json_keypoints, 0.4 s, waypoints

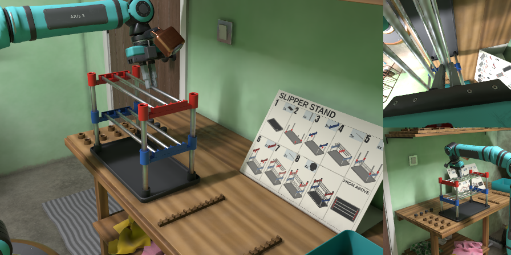R 601 103 290, 12 -32 -94, 93 37 0, 11. Base. Camera 428 -1048 671, 23 88 -41, 97 -25 2
{"arm": {"points": [585.9, 141.7, 402.5, 586.5, 97.8, 289.8, 615.1, 109.1, 289.7]}, "base": [0.0, 0.0, 0.000]}

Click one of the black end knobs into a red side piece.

{"arm": {"points": [585.8, 142.1, 405.2, 575.7, 93.8, 292.5, 625.7, 113.6, 292.4]}}
